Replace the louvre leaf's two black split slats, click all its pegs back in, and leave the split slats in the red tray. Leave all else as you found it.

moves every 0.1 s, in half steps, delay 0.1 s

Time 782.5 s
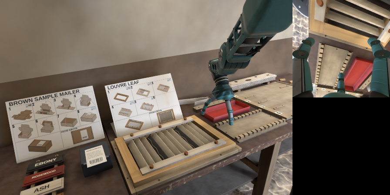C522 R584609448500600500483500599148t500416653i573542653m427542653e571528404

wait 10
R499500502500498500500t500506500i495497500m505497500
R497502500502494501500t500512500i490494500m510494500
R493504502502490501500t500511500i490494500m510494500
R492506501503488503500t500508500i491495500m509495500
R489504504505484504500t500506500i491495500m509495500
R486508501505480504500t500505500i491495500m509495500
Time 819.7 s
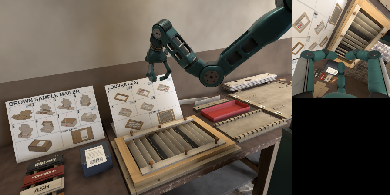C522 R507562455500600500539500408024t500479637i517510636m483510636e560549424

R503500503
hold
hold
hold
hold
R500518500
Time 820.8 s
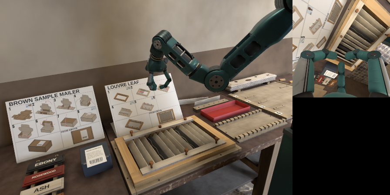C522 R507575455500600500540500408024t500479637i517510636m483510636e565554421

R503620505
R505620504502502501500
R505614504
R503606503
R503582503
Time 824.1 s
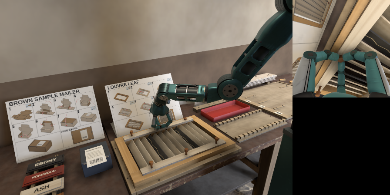C522 R508628456500600500538500408011t500485635i511506635m488507635e576562418

hold
R502490501
R502480501
R499474502
R500472500500500500500
R502478501
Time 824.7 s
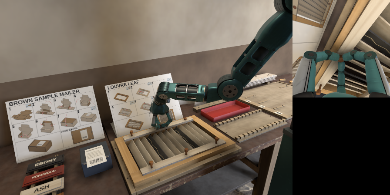C522 R508626456500600500538500408011t500486635i511506636m488507636e577562417

R502488501t500510492i484491486m516491486
hold
hold
hold
hold
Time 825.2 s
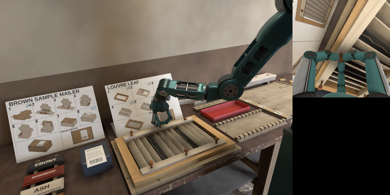C522 R508623456500600500538500408011t500486635i511506636m488507636e577562418

Rt500505497i491495494m509495494
Rt500500501i499500500m501500500
Rt500499500i501500500m499500500
Rt500498500i502501500m499501500
Rt500498499i502501499m498501499
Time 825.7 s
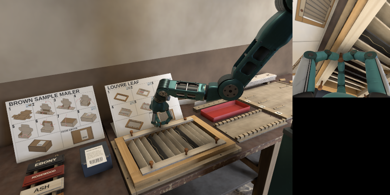C522 R508623456500600500538500408013t500484636i512507636m487507636e577562418

Rt500497499i502501499m498501499
Rt500497500i503502500m497502500
Ri503502500
Rt500499501i503502501m498501501
hold
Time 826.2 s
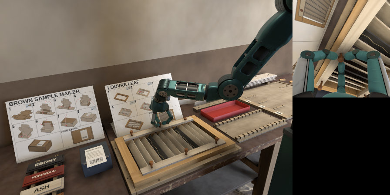C522 R508623456500600500538500408022t500480636i516509636m484509636e577562418

R500496500
R500490500
R503480503
R509468505
R531466513
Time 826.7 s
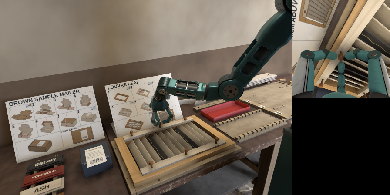C522 R508620456500600500538500408023t500480636i517510636m483510636e577562417

R558472525
R584484536
R600492542
R608504543
R605518543
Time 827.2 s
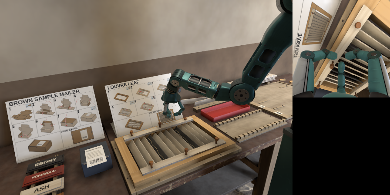C522 R527615464500600500538500408023t500480636i517510636m483510636e589567417

R587534536
R565546525
R540548515
R519542508
R506530502
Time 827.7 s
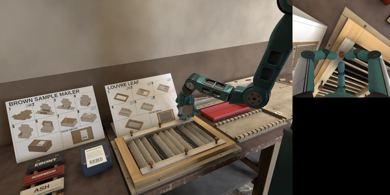C522 R544625471500600500538500408023t500480636i517510636m483510636e602571414

R501520498
R500512500
Rm499501500
R500506500
Rm499501501
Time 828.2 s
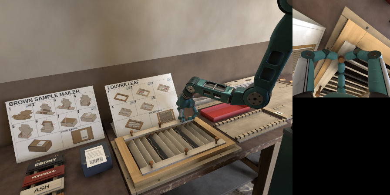C522 R545628471500600500539500408023t500480636i517510636m483510636e603571414

Rt500499501
hold
Ri501500502m498501502
Rt500504501i497498501m503498501
hold
Rt500504500i496498500m504498500
Rt500504500i496498500m504498500
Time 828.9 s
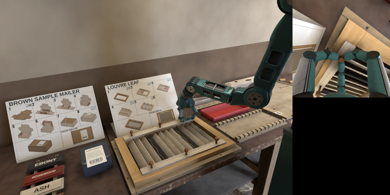C522 R545628472500600500538500408017t500484636i515509636m485508636e603571414

Ri496498500m500500501
Rt500503501i501500501
Rt500503497i494497496m506496496
Rt500508493i487493490m514492490
Rt500512490i482490484m519489484
Rt500511492i483490486m518490486
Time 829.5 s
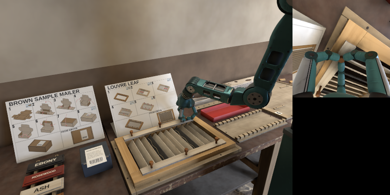C522 R545628472500600500538500408012t500487635i512507635m487507635e603571414

R501500498
R501490498
R501480498
R500472500
R500472500
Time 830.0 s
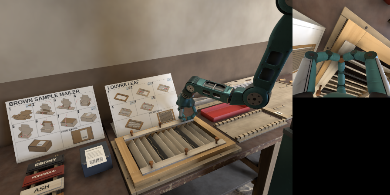C522 R545627471501600500538499408011t500487635i512507636m488507636e603571414

R500480500t500510492i484491486m516491486
Rt500509493i485492487m515491487
hold
Ri485492488
Ri485492488
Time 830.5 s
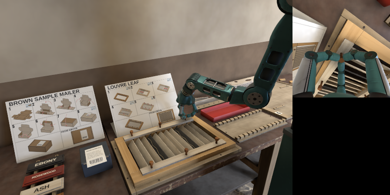C522 R545623471500600500538500408011t500487635i512507636m488507636e603571414

Rt500507495i488494491m512493491
Rt500502498i496498497m504498497
Rt500499500i501500500m499500500
Rt500499500
Rt500498500i502501500m499501500
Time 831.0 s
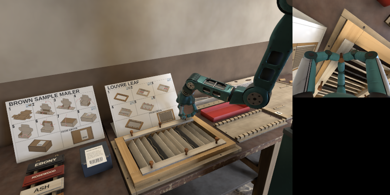C522 R545623471500600500538500408013t500486635i513507636m487508636e603571414

Rt500498500i502501500m498501500
Rt500494500i505503500m495503500
Rt500489501i509505500m490506500
Rt500485502i513507501m487507501
Rt500487503i512507503m489506503
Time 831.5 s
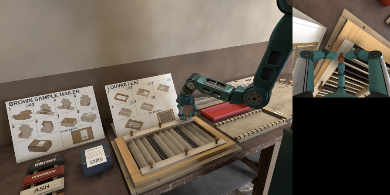C522 R545623471500600500538500408031t500476636i520512636m479512636e603571414

hold
hold
R500498500
R500494500
R499488502
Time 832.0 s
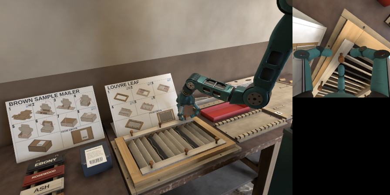C522 R545623471500600500538500408052t500466639i530517639m471517639e603571414

R497478500
R493468496
R476464488
R457464480
R435470469
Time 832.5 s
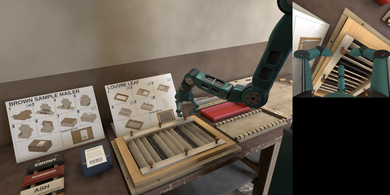C522 R542616470500600500538500408052t500466639i530517639m471517639e601570414

R418480461
R408492455
R406500453
R412506456
R423510462
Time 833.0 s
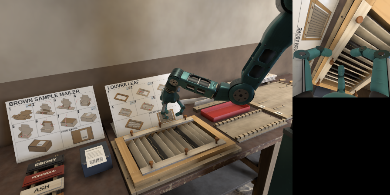C522 R520613459501600500538500408052t500466639i530517639m471517639e588567416

R443512471
R463510479
R482506490
hold
hold
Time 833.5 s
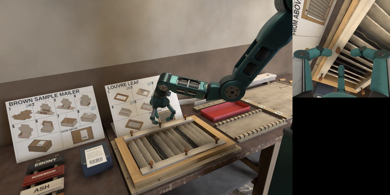C522 R509616454500600500538500408052t500466639i530517639m471517639e578563416

hold
hold
R500510500
R500524500
R502540501
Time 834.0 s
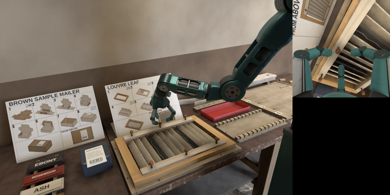C522 R509617454500600500538500408052t500466639i530517639m471517639e578563416

R503548500
R503544500
R500534500
R500526500
R500520500
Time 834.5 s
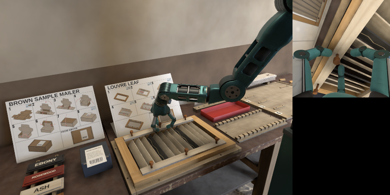C522 R509627454500600500538500408052t500466639i530517639m471517639e578563416

R500514500
R500508500t500501499
R501508498
hold
Rt500498502
